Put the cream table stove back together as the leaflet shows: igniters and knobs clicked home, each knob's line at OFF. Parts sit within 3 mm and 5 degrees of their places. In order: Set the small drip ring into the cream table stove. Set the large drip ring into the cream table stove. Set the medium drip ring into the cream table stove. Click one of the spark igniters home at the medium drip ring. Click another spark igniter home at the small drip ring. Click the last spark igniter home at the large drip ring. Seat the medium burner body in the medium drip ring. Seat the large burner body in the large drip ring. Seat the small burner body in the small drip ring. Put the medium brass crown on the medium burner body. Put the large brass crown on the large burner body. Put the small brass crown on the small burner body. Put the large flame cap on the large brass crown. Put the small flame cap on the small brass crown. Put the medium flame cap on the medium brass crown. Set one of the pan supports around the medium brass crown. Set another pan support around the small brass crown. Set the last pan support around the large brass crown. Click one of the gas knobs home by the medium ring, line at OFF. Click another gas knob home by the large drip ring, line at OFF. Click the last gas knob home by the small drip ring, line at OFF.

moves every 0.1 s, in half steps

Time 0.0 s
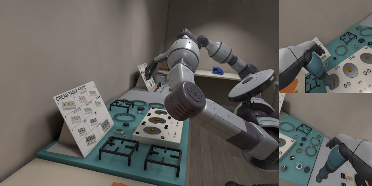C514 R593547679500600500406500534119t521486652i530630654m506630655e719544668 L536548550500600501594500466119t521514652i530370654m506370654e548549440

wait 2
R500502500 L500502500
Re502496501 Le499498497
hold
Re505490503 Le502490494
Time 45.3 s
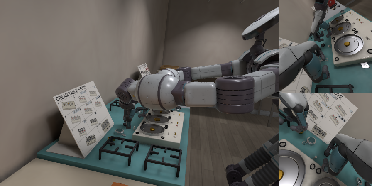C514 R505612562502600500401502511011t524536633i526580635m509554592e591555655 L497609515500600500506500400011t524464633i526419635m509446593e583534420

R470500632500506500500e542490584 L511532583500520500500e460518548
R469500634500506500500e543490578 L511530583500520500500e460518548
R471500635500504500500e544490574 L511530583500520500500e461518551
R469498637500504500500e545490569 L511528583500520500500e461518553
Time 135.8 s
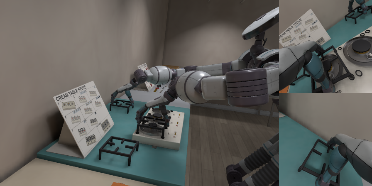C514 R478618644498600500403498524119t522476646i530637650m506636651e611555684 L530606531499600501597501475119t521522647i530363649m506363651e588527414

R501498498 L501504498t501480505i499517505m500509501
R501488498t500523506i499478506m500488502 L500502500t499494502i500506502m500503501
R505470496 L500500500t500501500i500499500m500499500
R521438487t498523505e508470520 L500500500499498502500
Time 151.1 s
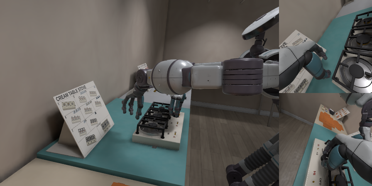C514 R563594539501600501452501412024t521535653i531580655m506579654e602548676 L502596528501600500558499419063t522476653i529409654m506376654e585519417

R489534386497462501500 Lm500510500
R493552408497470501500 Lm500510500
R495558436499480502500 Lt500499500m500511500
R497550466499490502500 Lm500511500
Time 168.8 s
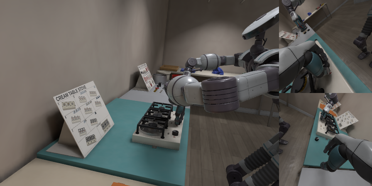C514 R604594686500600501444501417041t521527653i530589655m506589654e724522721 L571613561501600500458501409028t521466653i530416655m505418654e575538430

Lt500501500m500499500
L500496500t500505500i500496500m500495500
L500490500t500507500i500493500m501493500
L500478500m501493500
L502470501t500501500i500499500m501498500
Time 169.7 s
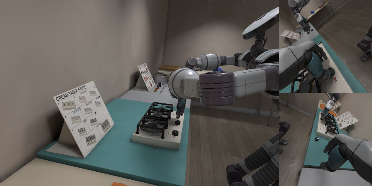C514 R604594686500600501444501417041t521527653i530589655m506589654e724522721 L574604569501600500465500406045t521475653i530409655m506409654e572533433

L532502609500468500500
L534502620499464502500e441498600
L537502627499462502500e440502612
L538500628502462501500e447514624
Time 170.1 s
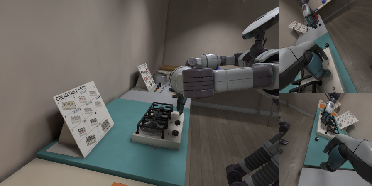C514 R604594686500600501444501417041t521527653i530589655m506589654e724522721 L581604593502600498489499401045t521475653i530409655m506409654e561533453

L540502629503462502500
L538502628502462504500
L537502630502462504500
L538504628501462503500e479542651
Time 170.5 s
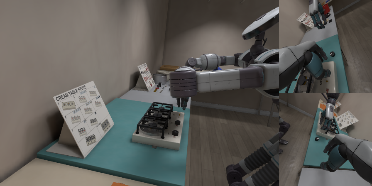C514 R604594686500600501444501417041t521527653i530589655m506589654e724523721 L589605618502600499516499401045t521475653i530409655m506409654e553540480

L535516619502464504500e489542643
L531530604502470504500e501546626
L522550574503478502500e509554589
L513556545502486501500
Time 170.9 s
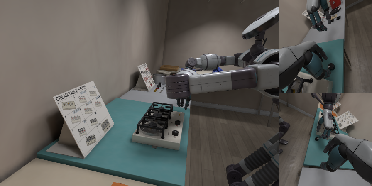C514 R604594687500600501444501417041t521527653i530589655m506589654e724522721 L595611637502600500534499406045t521475653i530409655m506409654e552548505

L506550519
L502534504
L500516500
hold
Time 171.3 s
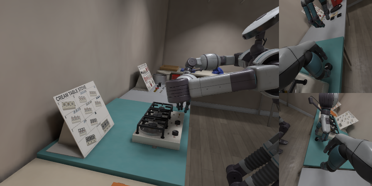C514 R604594686500600501444501417041t521527653i530589655m506589654e724522721 L595617638502600500536499407045t521475653i530409655m506409654e554554508

hold
hold
hold
L500508500502500501500
L499516502502500504500
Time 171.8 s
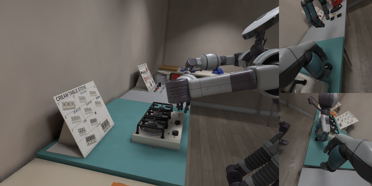C514 R604594686500600501444501417041t521527653i530589655m506589654e724522721 L595618638501600501535500406045t521475653i530409655m506409654e554555508

L499528502
L499532502t500499501i500502500m500502500
L500528500t500495501i500506500m500505500
L500516500t500492500i500509500m500508500e502506501
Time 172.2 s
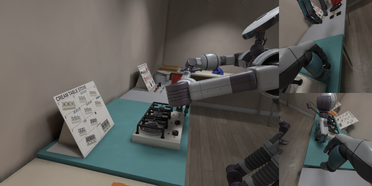C514 R604594686500600501444501417041t521527653i530589655m506589654e724522721 L595624639500600501535501406039t521472654i530413655m506412654e555559508

L500508500t500489500i500511500m500510500
Lt500489500i500506500m500506500
Lt500501500i500501500m500505500
Lt501495498i499506498m500501499
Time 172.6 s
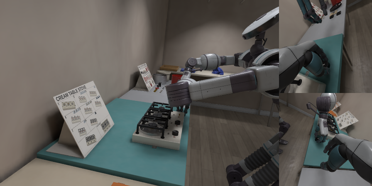C514 R604594686500600501444501417041t521527653i530589655m506589654e724522721 L595624639500600501535501406028t521467654i530418655m506420655e555559508

Lt502483495i499514496m500506498
Lt503470491i499520494m501508497
Lt503467489i500522493m501509497
L500496500i500522493m501510497
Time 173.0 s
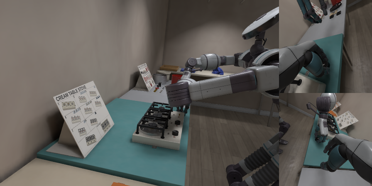C514 R604594686500600501444501417041t521527653i530589655m506589654e724522721 L595624639500600501535501407024t521465653i531421655m506421654e555559508

L500486500i499522492m500510496
L498470499t504468489
L497442491500502500500t504469489i498521493e488460489
L493422478500508500500e484440474
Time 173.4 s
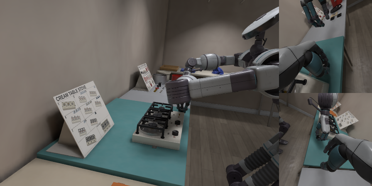C514 R604594687500600501444501417041t521527653i530589655m506589654e724522721 L594616637500600501535501406023t521465653i530421655m505421654e554555507

L483418454500518500500t503471490i499520493m501509497e484428443
L475430430498528499500e488428412
L466454409499534497500t503472491i499520493m501508497e497436384
L464478397499538497500t503473491e507446374
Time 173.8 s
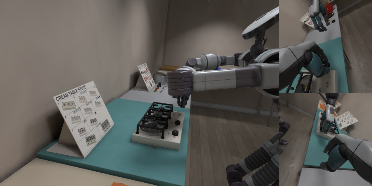C514 R604594686500600501444500417041t521527653i530589655m506589654e724522721 L589604623499600501515501401024t521465653i530420655m505421654e552542492

L463494395499540497500i500519494
L466498401498538496500
L471502422498530496500
L478510444498520499500t502474492
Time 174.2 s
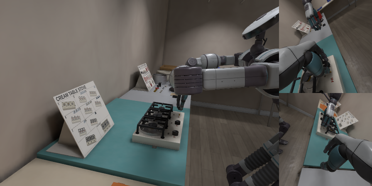C514 R604594686500600501444501417041t521527653i530589655m506589654e724522721 L583604605500600501492501400023t521465653i531421655m505421654e555534469

L487518469498512499500e508494471
L495520487
L499514497i499518494
Lt503474492
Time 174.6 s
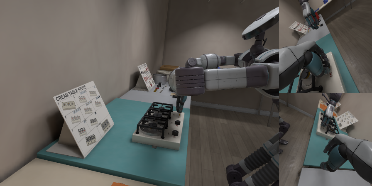C514 R604594686500600501444501417041t521527653i530589655m506589654e724523721 L582607602500600500488500401024t521465653i531421655m505421654e556534465

Lt503475492
Li498517494
hold
hold
L500502500t503473491i499518494
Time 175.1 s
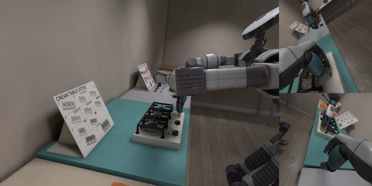C514 R604594686500600501444501417041t521527653i530589655m506589654e724523721 L582607602500600500488500401024t521465653i530421655m505421654e556534465

L501504498499500502500
L502504497
L502504497496500502500
L501506496
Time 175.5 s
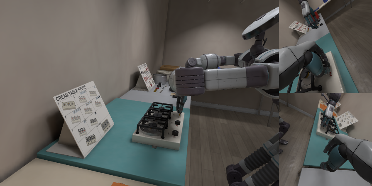C514 R604594686500600501444501417041t521527653i530589655m506589654e724523721 L582608602499600499488499401024t521465653i530421655m505421654e556534466

L501508498
L500510500
L500512500
L500512500
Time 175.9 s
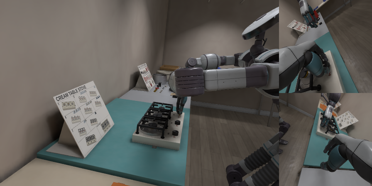C514 R604594686500600501444501417041t521527653i530589655m506589654e724523721 L582610601499600498488498401024t521465653i530421655m505421654e556535466

L500512500
L500510500
L500514500
L498518499
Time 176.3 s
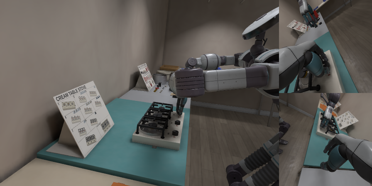C514 R604594686500600501444501417041t521527653i530589655m506589654e724523721 L582611602499600499488499401023t521465653i530421655m505422653e556536466

L498520499t502471491i499519494
L498524499t502469490i499520494m501508498
L498528499t503469489i499521493m501509497
L497502501500500500500
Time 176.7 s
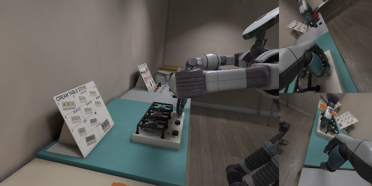C514 R604594686500600501444501417041t521527653i530589655m506589654e724523721 L582611602498600499488499401023t521465653i530422654m506422653e556537466

L496500499
hold
hold
hold
